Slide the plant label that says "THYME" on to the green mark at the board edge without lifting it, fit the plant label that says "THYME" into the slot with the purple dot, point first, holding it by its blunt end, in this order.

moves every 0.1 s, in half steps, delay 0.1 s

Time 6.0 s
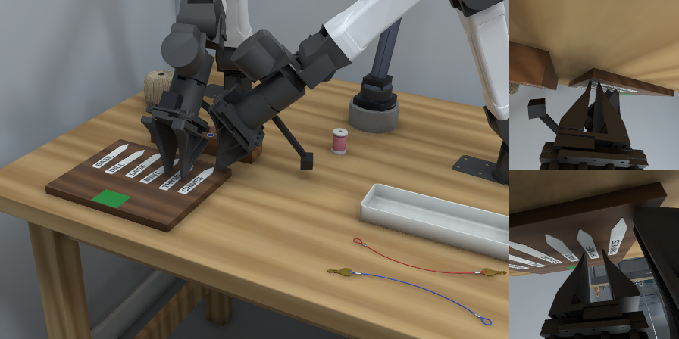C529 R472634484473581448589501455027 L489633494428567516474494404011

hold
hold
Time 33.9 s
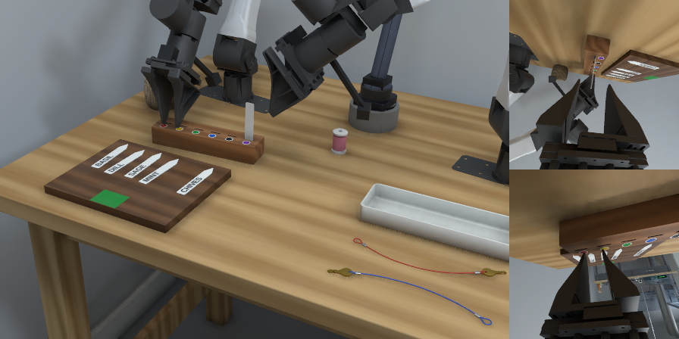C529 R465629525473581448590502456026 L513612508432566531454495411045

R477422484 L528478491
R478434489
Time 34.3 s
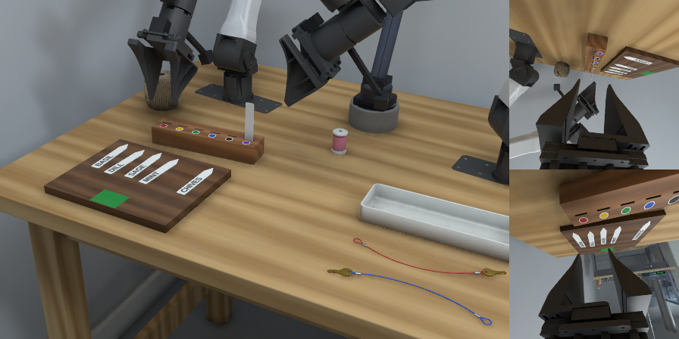C529 R461615523473580446590501457045 L520606505432566531454495411045

R497490499
hold
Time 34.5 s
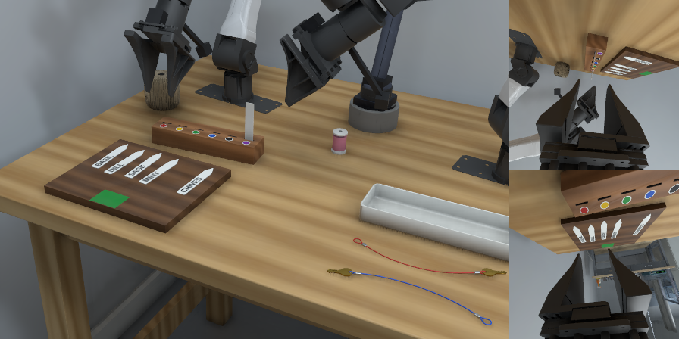C529 R460612523473580446590502457045 L520606505432566531454495411045

hold
hold
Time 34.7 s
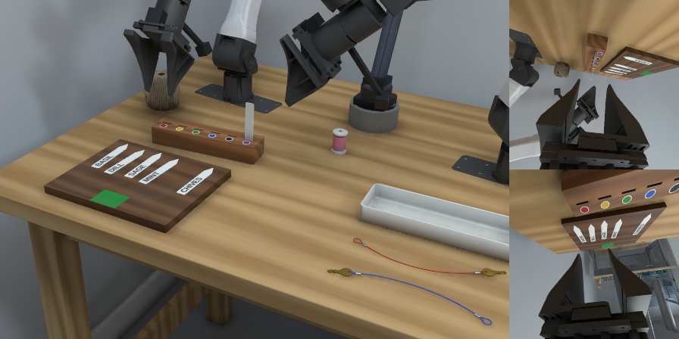C529 R461612523473580446590502457045 L520606505432566531454495411045

hold
hold
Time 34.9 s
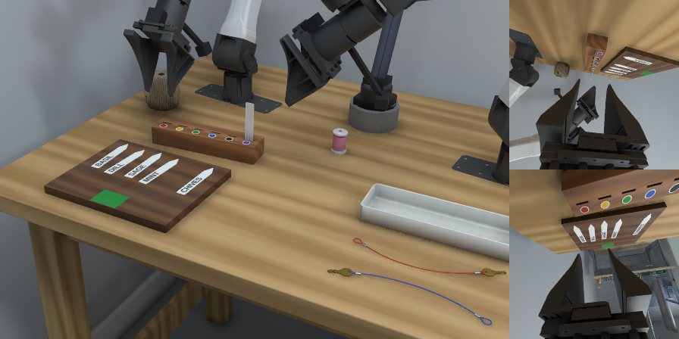C529 R460612523473580446590502457045 L520606505432566531454495411045

hold
hold
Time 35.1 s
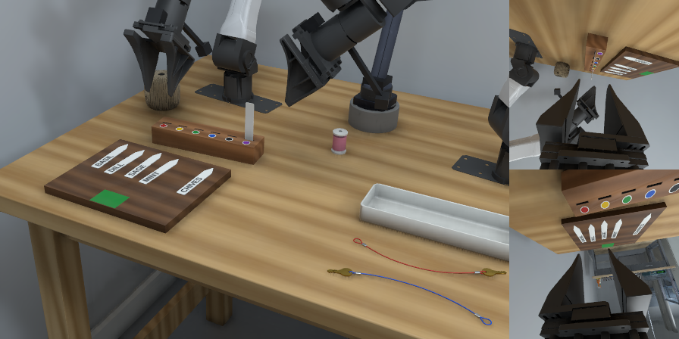C529 R460612523473580446590502457045 L520606505432566531454495411045

hold
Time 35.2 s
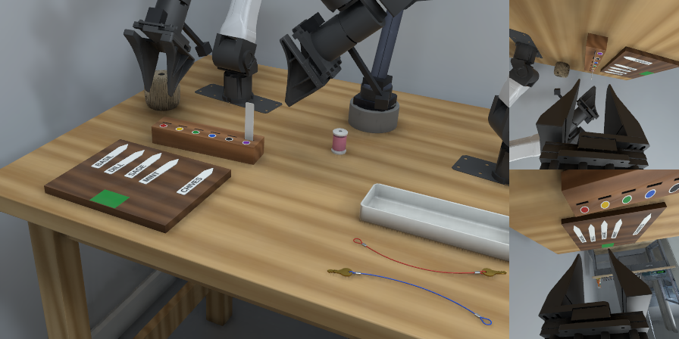C529 R460612523473580446590502457045 L520606505432566531454495411045

hold
hold
hold
hold
hold
hold
hold
hold
hold
hold
hold
hold
hold
hold
hold
hold
hold
hold
hold
hold
hold
hold
hold
hold
hold
hold
hold
hold
hold
hold
R499498498
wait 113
done
